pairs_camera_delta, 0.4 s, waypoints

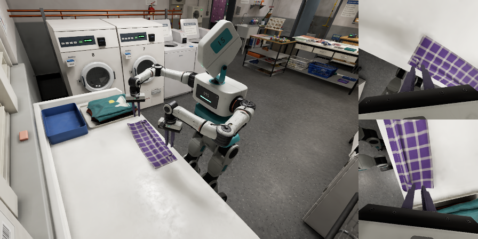R -314 -35 1388, -6 82 57, -97 8 -21, 21. L -59 147 1123, -6 82 57, -95 -23 23, 21. Base. Camera 1731, 6 -82 -57

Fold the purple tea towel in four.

R: position x=+0 y=+18 z=+11 rotation rx=+1.0 ry=-14.1 rz=-9.8 grip=-7 | L: position x=-15 y=+20 z=+24 rotation rx=+0.0 ry=+0.4 rz=+0.3 grip=-7
